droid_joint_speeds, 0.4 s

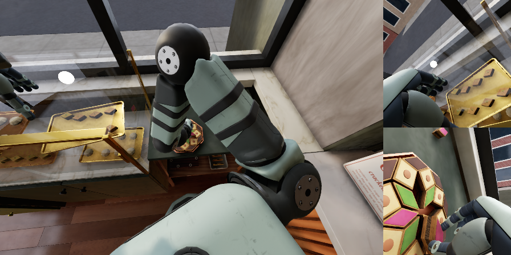R joints 127 -12 34 130 62 9 49, 395 -185 53, -12 -36 -93, 93 -36 2, 11, tips 13 22 104, 13 54 105, 6 36 58, -8 35 51. L joints 163 30 54 105 66 -26 -19, 472 167 393, 0 0 -100, -100 0 0, 81, tips 13 10 103, 18 -89 104, 3 -89 105, -11 -90 102. Torso joints 837. Base. Head -30 58. Camera 115 -34 616, 46 -26 -85, -50 -87 0

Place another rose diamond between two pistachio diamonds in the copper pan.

[-0.04, 0.01, -0.01, -0.06, 0.02, -0.03, -0.01, 1.00, 0.000, 0.000, 0.000, 0.000, 0.000, 0.000, 0.000, 0.000, 0.000, 0.000, 0.000, 0.000, 0.00, -0.01, 0.00, -0.01, 0.00, 0.00, 0.00, 0.00, 0.000, 0.000, 0.000, 0.000, 0.000, 0.000, 0.000, 0.000, 0.000, 0.000, 0.000, 0.000, -0.001, 0.000, 0.000, 0.000, 0.00, 0.00]
